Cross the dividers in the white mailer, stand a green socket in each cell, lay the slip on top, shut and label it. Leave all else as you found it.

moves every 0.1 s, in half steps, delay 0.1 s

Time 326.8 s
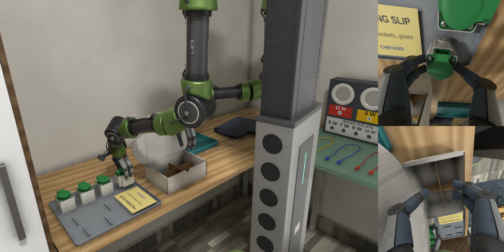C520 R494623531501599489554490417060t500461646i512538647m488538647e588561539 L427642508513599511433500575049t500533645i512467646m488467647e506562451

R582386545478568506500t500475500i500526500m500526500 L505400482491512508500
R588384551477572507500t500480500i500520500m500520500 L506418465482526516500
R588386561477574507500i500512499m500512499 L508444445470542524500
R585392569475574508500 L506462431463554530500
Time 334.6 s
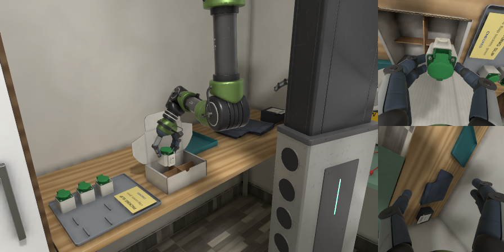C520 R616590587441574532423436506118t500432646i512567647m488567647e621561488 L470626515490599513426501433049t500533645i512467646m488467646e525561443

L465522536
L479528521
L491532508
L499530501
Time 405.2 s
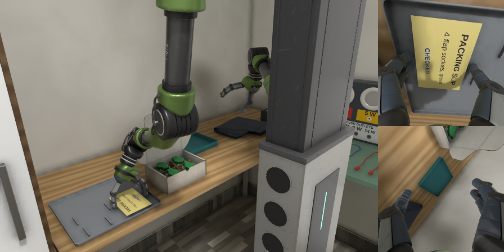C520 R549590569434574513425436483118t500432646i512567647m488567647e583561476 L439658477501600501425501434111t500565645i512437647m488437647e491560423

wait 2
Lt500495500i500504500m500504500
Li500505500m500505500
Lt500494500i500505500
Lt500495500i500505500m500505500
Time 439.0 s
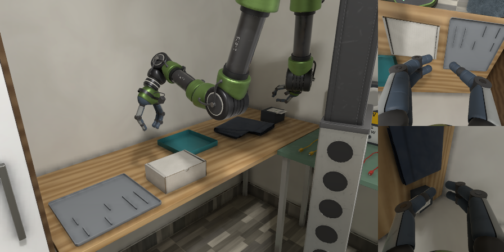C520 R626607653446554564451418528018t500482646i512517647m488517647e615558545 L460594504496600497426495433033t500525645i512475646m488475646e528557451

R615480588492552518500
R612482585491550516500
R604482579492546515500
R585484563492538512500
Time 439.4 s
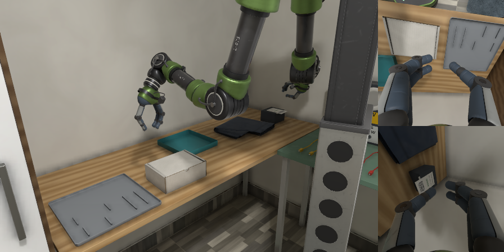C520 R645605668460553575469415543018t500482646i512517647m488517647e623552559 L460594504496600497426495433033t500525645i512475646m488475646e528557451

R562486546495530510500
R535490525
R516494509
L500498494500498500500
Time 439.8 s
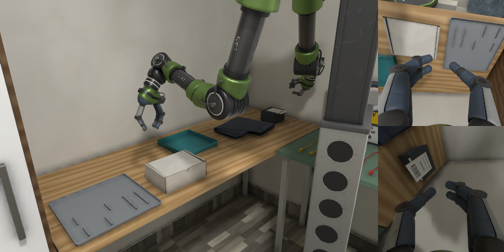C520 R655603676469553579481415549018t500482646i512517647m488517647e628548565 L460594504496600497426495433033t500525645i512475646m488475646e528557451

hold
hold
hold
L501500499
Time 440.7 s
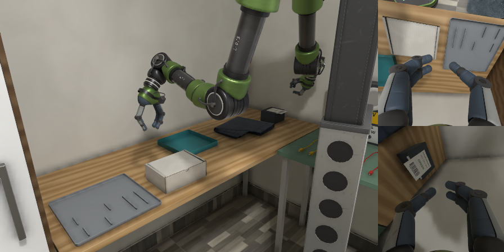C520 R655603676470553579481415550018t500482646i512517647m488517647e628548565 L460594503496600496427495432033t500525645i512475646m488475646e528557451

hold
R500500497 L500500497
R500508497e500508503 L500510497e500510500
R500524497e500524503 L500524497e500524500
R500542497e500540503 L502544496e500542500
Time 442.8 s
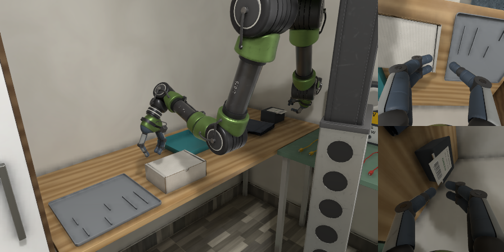C520 R655631676470553579481415550018t500482646i512517647m488517647e627576565 L460621503496600496427495432033t500525645i512475646m488475646e527585451

R492538515t500501500m500499500
R486558523
R484562527
R483554526501500501500
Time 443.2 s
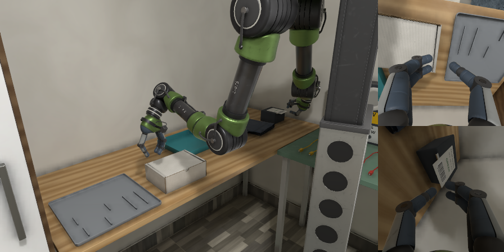C520 R653638679469553579481415550016t500483646i512516647m488516646e628574569 L460622503496600496427495432033t500525645i512475646m488475646e527585451

R482536524
R480520523
R477508523
R477502523
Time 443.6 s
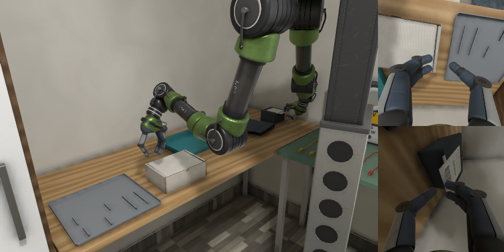C520 R650643684469552579482415549016t500483646i512516647m488516646e629570574 L460622503496600496427495432033t500525645i512475646m488475646e527585451

R477500523
R484500515
hold
R499496501
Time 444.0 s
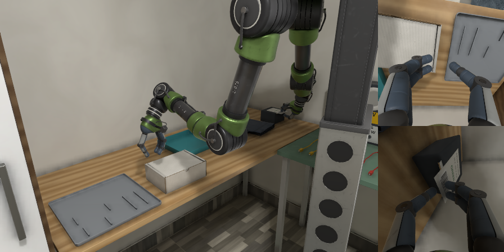C520 R647644687469552579481415549016t500483646i512516647m488516646e628568577 L460622503496600496427495432033t500525645i512475646m488475646e527585451

Rt500505500i500496500m500496500
Ri500495500m500495500
Rt500506500i500495500
Rt500506500i500495500m500495500
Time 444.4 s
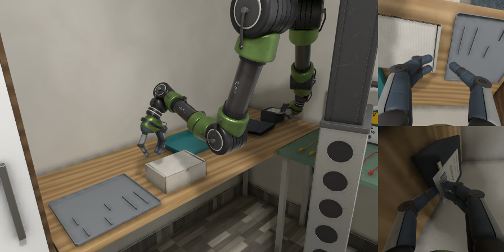C520 R647644687469552579481415549007t500488646i512512647m488512647e628568577 L460622503496600496427495432033t500525645i512475646m488475646e528585451

Rt500506500i500495500m500495500
Rt500506500i500495500m500495500
Rt500502499i500499499m500499499
Rt500504497i500497498m500497498
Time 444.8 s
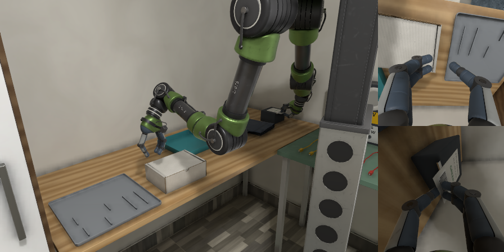C520 R647643687469552579481415549001t500491647i512509647m488509647e628568577 L460622503496600496427495432033t500525645i512475646m488475646e527585451

Rt500507496i500494497m500495497
Rt500508496i500493497m500493497
hold
hold
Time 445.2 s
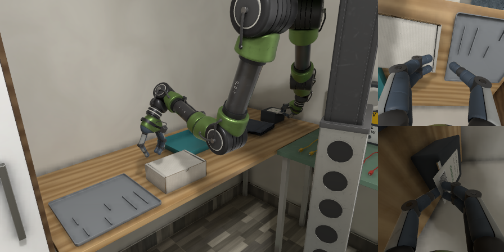C520 R647643687469552579481415549000t500493645i512509646m488509646e628568577 L460622503496600496427495432033t500525645i512475646m488475646e527585451

R506490489 L500500497
R514480482 L499502496
R521470473
R526460466
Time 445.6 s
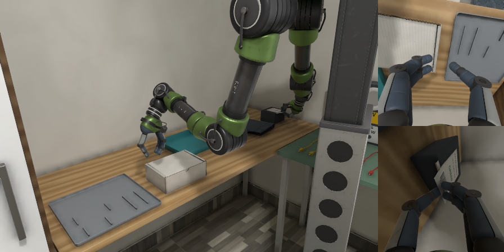C520 R648642686469553579481415549000t500494644i512508646m488509646e628570575 L459622503496600496427495432033t500525645i512475646m488475646e527585451

R526444469 L500498494501502501500
R521432473501498499500 L502498496
R517416471
R505404466500496500500 L501500499500500500500
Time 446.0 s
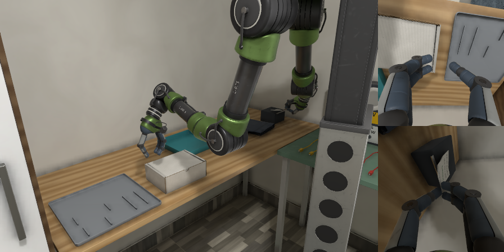C520 R652632681469553579481415549000t500494644i512508646m488508646e628574569 L460622503496600497426495433033t500525645i512475646m488475646e528585451

R477410453501490501500
R445422441503484503500
R414444430504478502500
R394456423505474503500
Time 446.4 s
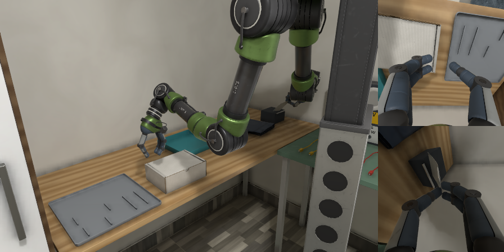C520 R646620673464552577478415547000t500494644i512508646m488508646e624579561 L460622503496600497426495433033t500525645i512475646m488475646e528585451

R383466419505472503500
R379468418504470504500
R379470418504470504500
R379472418504470504500
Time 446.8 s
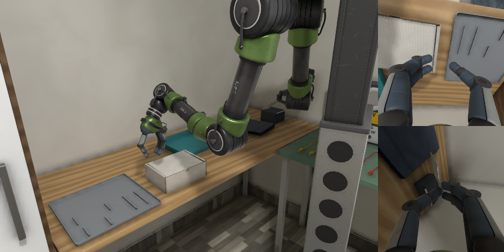C520 R627614660452550572473413542000t500494644i512508646m488508646e616585549 L460622503496600497426495433033t500525645i512475646m488475646e528585451

R380474416504470504500
R379474415503470503500t500504499i500494498
R381476413503468503500
R382476412503468503500
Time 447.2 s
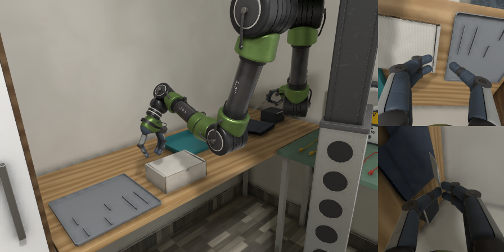C520 R607611647440548564468412535000t500494645i512507646m488508646e609588538 L460622503496600497426495433033t500525645i512475646m488475646e528585451

R382478412504468504500
R384480411504470504500
R382482409504470504500
R384484408505470503500
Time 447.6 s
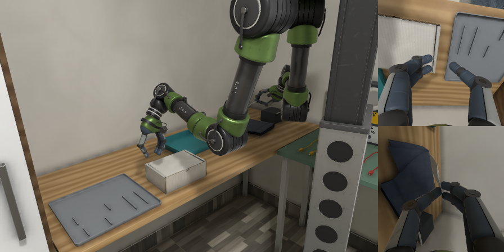C520 R588608633430546554464411528000t500494645i512507646m488508646e605590526 L460622503496600497426495433033t500525645i512475646m488475646e528585451

R385486407505468503500
R387488405504468504500
R388490404504468504500
R390494403504468504500
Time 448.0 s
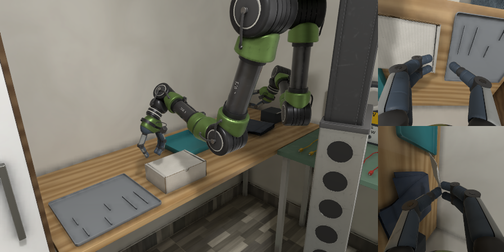C520 R570606618421543543461410520000t500494645i512507646m488508646e604590515 L460622503496600497426495433033t500525645i512475646m488475646e528585451

R390498400504468504500
R391500399503468503500
R393502397503468503500
R396504397503468503500
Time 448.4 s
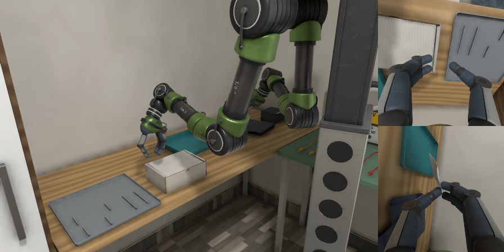C520 R552606602414542529460409511000t500494645i512507646m488508646e607588506 L460622503496600497426495433033t500525645i512475646m488475646e528585451

R397506396504468504500
R399508395504468504500
R399510392504468504500
R399514392504468504500
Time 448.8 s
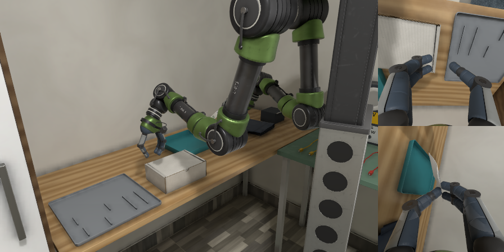C520 R536607586409540515460408503000t500494645i512507646m488508646e614587501 L459622503496600497426495433033t500525645i512475646m488475646e528585451

R400518391504468504500
R403520391504468504500
R405520389504466504500
R406522388503466503500
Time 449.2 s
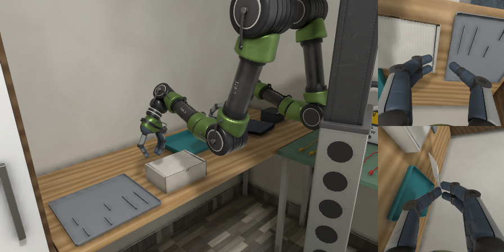C520 R520610568407538500462408494000t500494645i512507646m488508646e621586503 L459622503496600497426495433033t500525645i512475646m488475646e528585451

R406524388503468503500t500505498i500493497m500494498
R406526388504468502500
R406528388504468504500
R408528387504468504500
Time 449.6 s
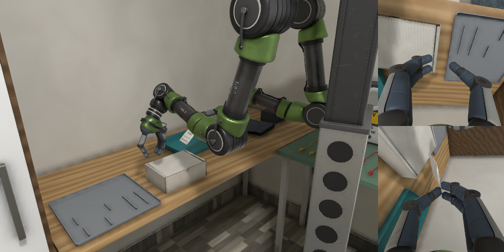C520 R505614550408537485465407486000t500494645i512507646m488508646e623587510 L459622503496600497426495433033t500525645i512475646m488475646e528585451

R410528390504468504500
R416526396503470503500
R432522414504476502500
R449516436501482501500
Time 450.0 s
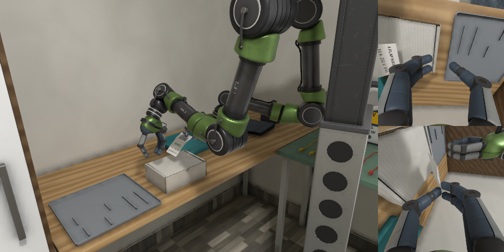C520 R492618533411535471470407479000t500494645i512507646m488508646e617589517 L459622503496600497426495433033t500525645i512475646m488475646e528585451

R470510460
R483504478500494500500
hold
hold
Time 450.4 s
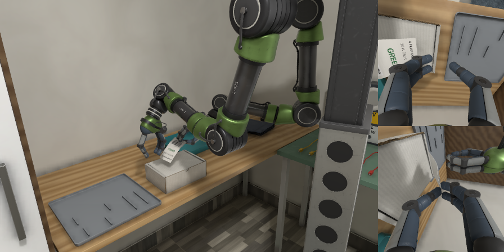C520 R488620528413535467471407477000t500494645i512507646m488508646e614589519 L459622503496600497426495433033t500525645i512475646m488475646e528585451

hold
hold
R506520500503504500500 L512506513500504500500
R510540502503508497500 L522512528500508500500
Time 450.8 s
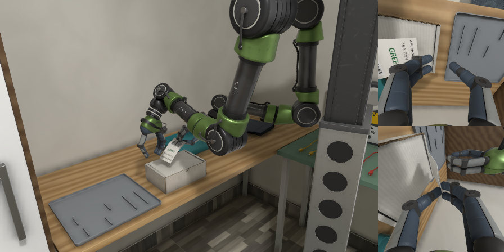C520 R487620528413535467471407477000t500494645i512507646m488508646e614589519 L460622503496600497426495433033t500525645i512475646m488475646e528585451

R517554504509508492500 L534522539500510500500
R518556508512508484500 L539528541500508500500
R519554510517506477500 L542538538
R516552509521504473500 L539544532
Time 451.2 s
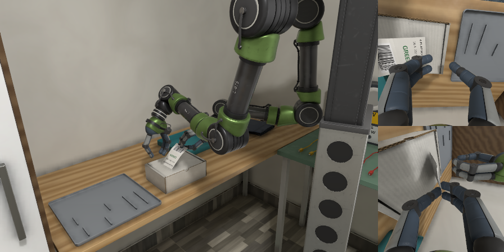C520 R490629529414543473464411473000t500494645i512507646m488508646e616589519 L465626510496600496423494436033t500525645i512475646m488475646e529585452

R512548508523502469500 L534552526
R507544505523500469500 L526554520
R504530502518500476500 L519550512
R503520500512500484500 L512542508
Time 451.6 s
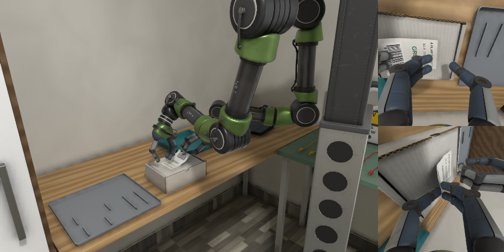C520 R491637531422559479450421463000t500494645i512507646m488508646e611590521 L469635513496600496423495437033t500525645i512475646m488475646e531585453

L507536502
L504530499
L501520499
hold
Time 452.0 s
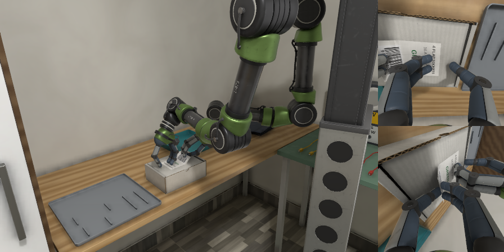C520 R492638531424562481448424461000t500494645i512507646m488508646e610590521 L470640514496600497423495437033t500525645i512475646m488475646e531585453

hold
Lm500500501
hold
L500504497i500500501
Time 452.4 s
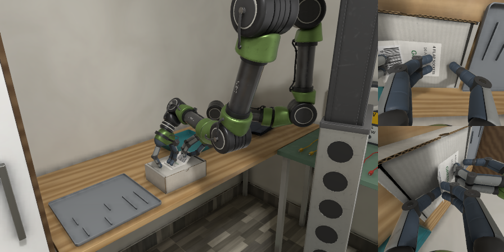C520 R492638531424562481448424461000t500494645i512507646m488508646e610590521 L470640514496600497423495437032t500525645i512476646m488476646e531585453

Lm500499502
Li500499501
R499502499
hold
hold
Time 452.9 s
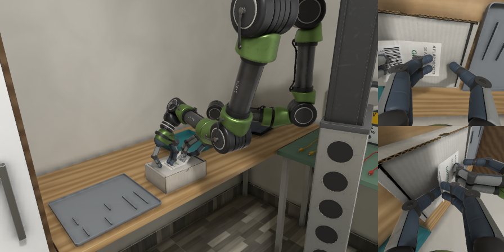C520 R492638531424562481448424461000t500494645i512507646m488508646e610590521 L470640514496600497423495437032t500525645i512476647m488476646e531585453

hold
R499498499t500504499i500495498m500495498 L500506497
R499494499t500501499i500498499m500498499 L500508497m500498501
R499492499t500499500i500501500m500501500
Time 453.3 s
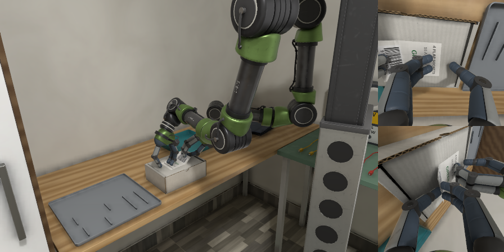C520 R492638531424562481448424461000t500493645i512507646m488508646e610590521 L470640514496600497423495437032t500525645i512476647m488476646e531585453

R500490500t500498500i500502500m500503500
R504492504t500497500i500504500m500504500
R508494506t500496500i500505500m500505500 Li500499500
R512496511t500493499i500506500m500505500
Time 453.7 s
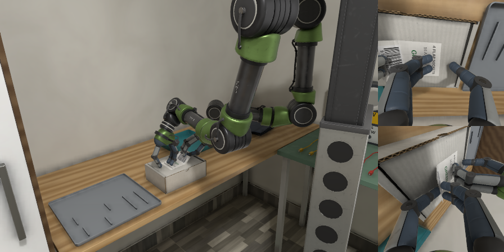C520 R492637531424562481448424461003t500489646i512509646m488510646e610590521 L470640514496600498423496437032t500525645i512476647m488476646e531585453

R515496511t500493499i500505501m500504501 Li500499500
Rt500495499
Rt500497499
Ri500501500m500501500 Li500501500
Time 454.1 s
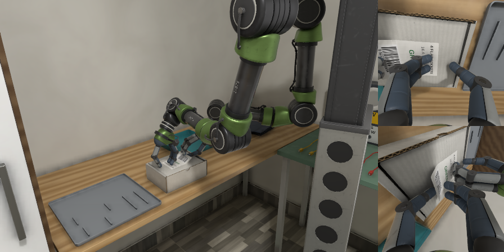C520 R493637532424562481448424461016t500481646i512514647m488515647e611590521 L470640514496600498423496437035t500525645i512475647m488472647e531585453

Rt500501499 Lm500503501
Ri500501500 Lm500504501
Rt500502499
Rt500502499 Lm500505501
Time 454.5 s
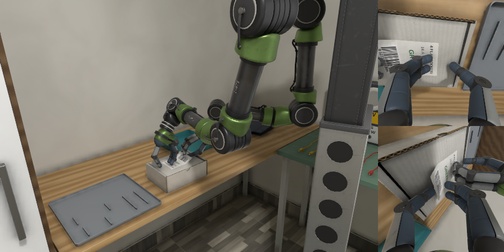C520 R493637532424562481448424461017t500481645i512515647m488515647e611590521 L470640514496600498423496437034t500525645i512476647m488472647e531585453

R504500502t500502500 L500512494m500505501
R503500500 L498512494m500505501
R504500502t500501501 L495514491
R505500503 Lm500505500
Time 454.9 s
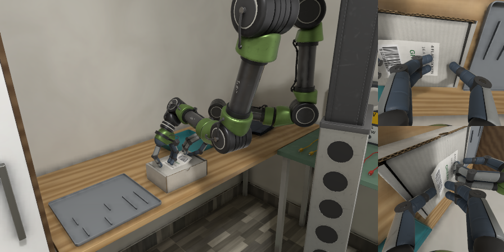C520 R494637533424562481448424461015t500483645i512515647m488515647e612589520 L470640515496600498423496437033t500525645i512476647m488474647e531585453

R507500505 L494514490m500506500
Lm500507500
Lm500508500
hold
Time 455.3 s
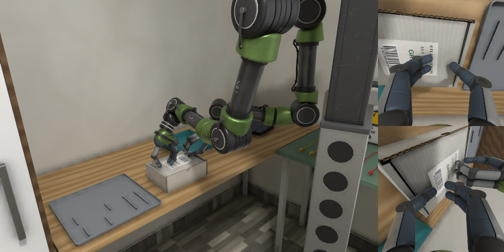C520 R495637533424562481448424461015t500483646i512515647m488515647e613589520 L470640514496600499422496437034t500525645i512476647m488473647e531585453

Lm500509500
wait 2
R507500505 Lm500509500
R516500512
R527500521 Lm500509499
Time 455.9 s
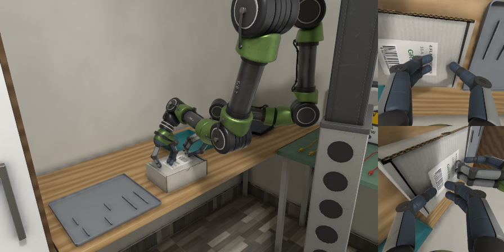C520 R495637534424562481448424461015t500483646i512515647m488515647e613589520 L470640514496600499422496437033t500525645i512476647m488474647e531585453

R535498528 L500512494
R539492529 L510508502
R543486531t500496500i500504500m500504500 L523506511
R552474529t500488500i500513500m500513500 L536504522m500501501
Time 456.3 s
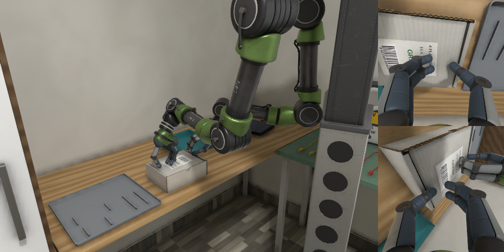C520 R501637538424562481448424461015t500483646i512515647m488515647e617589518 L470640514496600498423496437028t500525645i512477646m488482646e531585453

R564466524t500480500i500520500m500520500 L544502528i500497501m500497501
R580454518t500475500i500525500m500525500 L546500531i500494502m500494502
R589448512t500478500i500522500m500522500 L548502533i500493502m500492502
R592444510 L546502534i500493502m500490502
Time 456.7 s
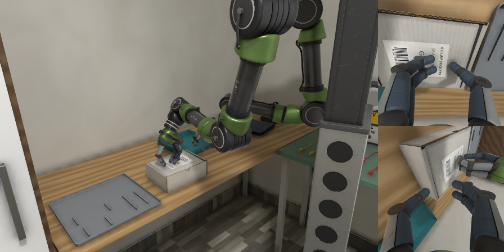C520 R511631542424562481448424461059t500461646i512537647m488537647e625587513 L476640519496600497423495437026t500525645i512479646m488484645e532585455

R589444507 L545502532i500493502m500490502
R575452506 L545502532m500490502
R559462504 L543504531i500494502m500490502
R537476502 L541502531i500494502m500491502
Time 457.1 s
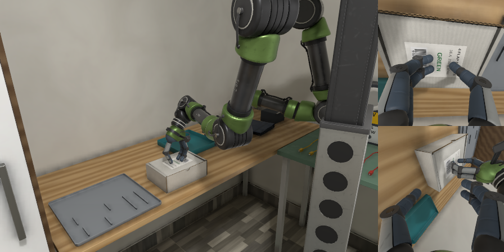C520 R524623544424562481448424461079t500451646i512547647m488547647e633584506 L483640524496600497423495437031t500525645i512476646m488478646e533584458

L535498525t500504500i500490501m500487502
L525484516t500513500i500480501m500477501
L510466502t500521500i500469499m500467499
L491448478t500520500i500476498m500466496
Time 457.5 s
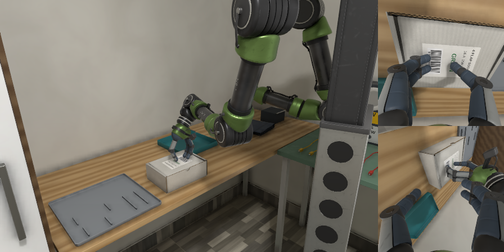C520 R528621544424562481448424461079t500451646i512547647m488547647e634583504 L487639528496600497423495437052t500532645i512464648m488464647e534583460

L477434453i500491499m500489499
L465426430i500502500m500503500
L458420417m500510501
L454418412m500507501
